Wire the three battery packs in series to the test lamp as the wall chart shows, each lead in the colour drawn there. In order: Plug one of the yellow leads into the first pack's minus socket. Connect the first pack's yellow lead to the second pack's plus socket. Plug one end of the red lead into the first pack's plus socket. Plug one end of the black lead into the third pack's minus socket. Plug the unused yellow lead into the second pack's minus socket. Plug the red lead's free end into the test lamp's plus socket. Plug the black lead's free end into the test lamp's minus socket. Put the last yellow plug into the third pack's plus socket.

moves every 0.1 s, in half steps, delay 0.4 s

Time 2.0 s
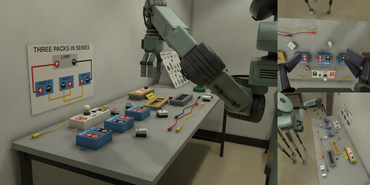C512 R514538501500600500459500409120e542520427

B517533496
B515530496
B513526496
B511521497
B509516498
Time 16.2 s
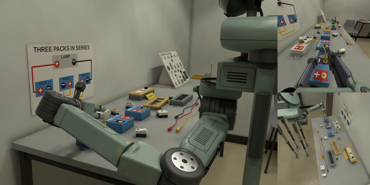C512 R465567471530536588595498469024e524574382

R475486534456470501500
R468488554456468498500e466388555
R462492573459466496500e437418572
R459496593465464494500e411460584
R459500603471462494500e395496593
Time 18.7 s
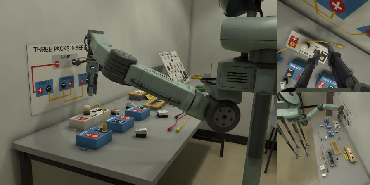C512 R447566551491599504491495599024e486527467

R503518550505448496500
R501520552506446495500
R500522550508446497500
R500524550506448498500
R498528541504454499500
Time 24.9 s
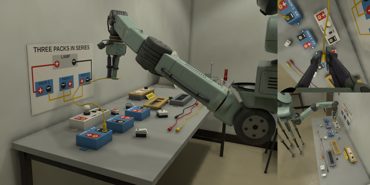C512 R475545538491600500442495581012e513517464

B451523500
B458520500
B465516500
B475511500
B485507500
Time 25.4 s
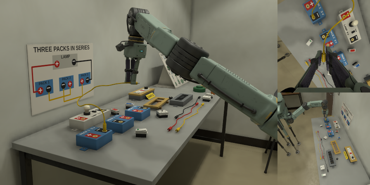C512 R497545511491600500442495581012e535517436

hold
hold
hold
hold
R502498499
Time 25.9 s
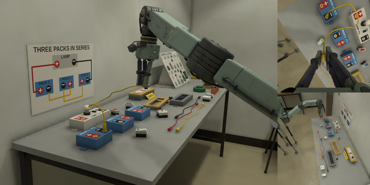C512 R507545498491600500442495581012e547517422

hold
hold
R493504508496502505500
R484508519491506512500
R473516538482510523500
R463520550476514535500
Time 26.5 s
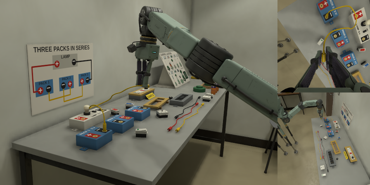C512 R506545499491600500442495581012e547517422

R462518553474516542500
R466514551475514546500
R472512546476514548500
R477512542476514548500
R480512537476512548500
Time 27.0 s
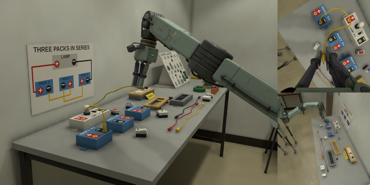C512 R501548506476596490448496585012e551518434

R485516534478512547500
R490520527480514547500
R494524519480516547500e488514497
R498528514483518548500e478518487
R500534507486520545500e473520480
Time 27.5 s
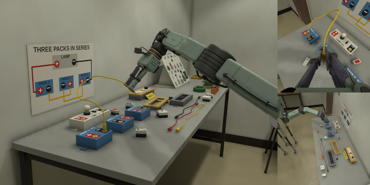C512 R494552517437574475460497592012e559522447

R506540501488522544500e476514478
R508550497490524543500e478514481
R508558497494522535500e484514489
R506564495496516525500
R505552496498510514500
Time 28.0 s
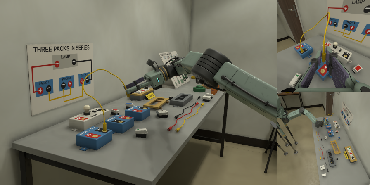C512 R493559522409535478476498597012e555525446

R503536498499504506500
R502514499
R500504500500500500500
hold
hold
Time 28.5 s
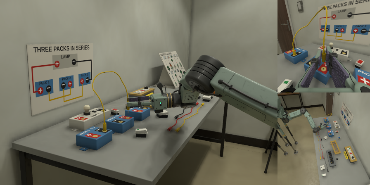C512 R495574521400507494494499600012e551530444

R500500500
hold
hold
R498502501
R497504500501500502500
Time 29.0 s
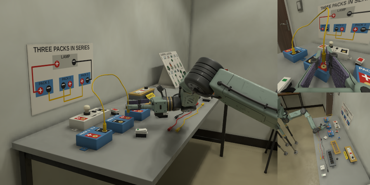C512 R495575521400506494494499600012e551531444

R497508500
R500510500
R500510500
R500510500
R500512500
R500512500
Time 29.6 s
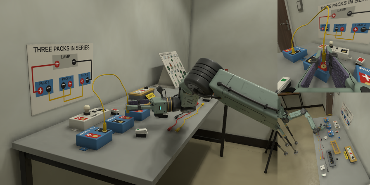C512 R494576521400506494494499600012e551532445

R500512500
R500514500
R500516500
R500516500
R500518500
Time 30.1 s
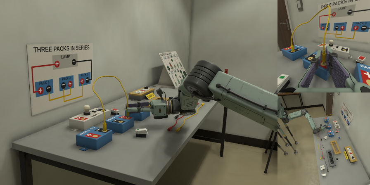C512 R494579521400505494494498600012e550534445

R500522500
R500522500
R500522500
R500528500
R500532500
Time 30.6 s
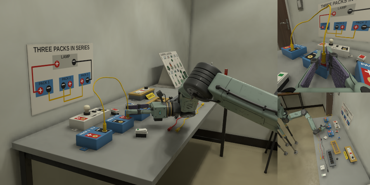C512 R494581521400504494494498600012e550535446

R500536500
R500540500
R500542500
R498504501499500498500
hold
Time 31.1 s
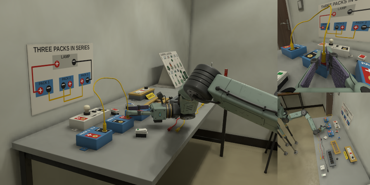C512 R494582521400502494494497600012e550537447

R498504501500500497500
hold
hold
hold
R498506501
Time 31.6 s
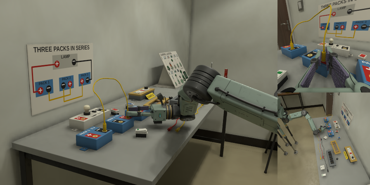C512 R494583521400502493493498600012e550537447

R498508501
hold
hold
R498504501
R498500501499500498513
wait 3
R503498500
R516496501
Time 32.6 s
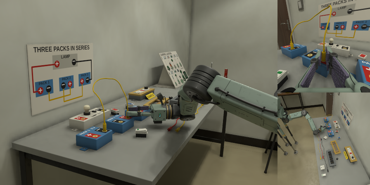C512 R494583521400502493493498600012e550537447

R528486501502502499500
R537450502501508492500
R540414500501516482500
R539416496499524468500e485426419
R536442495497532462500e467456400
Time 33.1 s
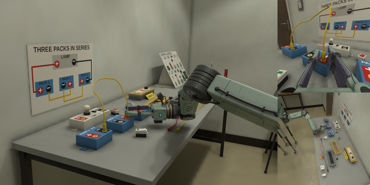C512 R495582522400502493493498600025e551537447

R532462496494536459500e457488395
R531472494493538460500e456510401
R530478493490540463500e456530408
R527484492488540464500e457548420
R524488492486542465500e464552429
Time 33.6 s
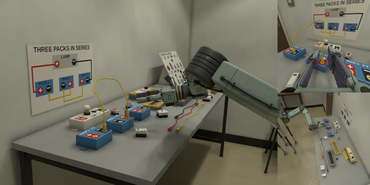C512 R506566521403523511511498599025e548522431

R522494489484542469500e477536440
R520498490482544473500
R518500491481542474500
R517502490479542476500
R519506488480542477500
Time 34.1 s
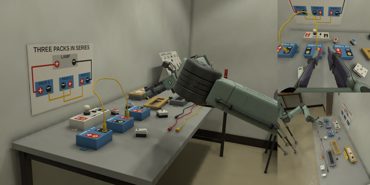C512 R514560519426555538545499589025e537530409

R519510488478544481500
R517512490475544484500
R517516490474544485500
R519518488473546488500
R519520488473544490500
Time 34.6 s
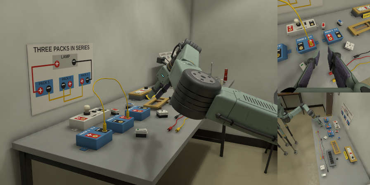C512 R519560516459577549576499565025e534535399

R520522487471544492500
R518524487470544493500
R516524485470546497500e508490541
R516526485470546500500
R517526482470546503500
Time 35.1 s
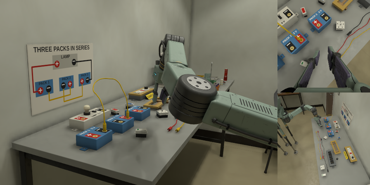C512 R524564513489591539596499529025e533538404

R515528484471546504500
R515530486472544506500
R516532491476538508500
R514534495480532507500
R510530500488520507500
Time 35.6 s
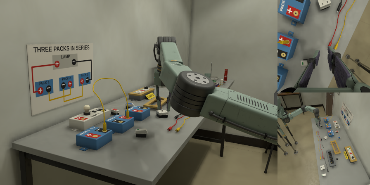C512 R529571509502599514599499488025e535537414

R506526505494510505500
R502514503498504501500
R501504502
hold
hold
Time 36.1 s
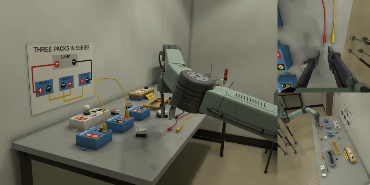C512 R532580507497600494590500457025e537537422

R504506509500500500497
R510512520500500500497
R516526535500498500500
R521540544
R518548537
